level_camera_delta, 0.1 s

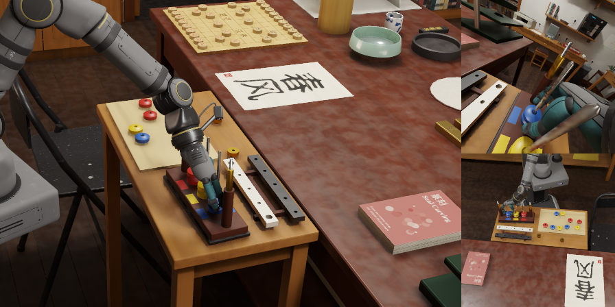R 27 882 1252, 32 94 8, 23 0 -97, 40, tips 12 13 104, 20 66 105, 5 65 105. Base. Camera 944, 3 53 85, 100 -6 0

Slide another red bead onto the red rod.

R498496499500500500501t500500500i500500500m500500500 B500500500
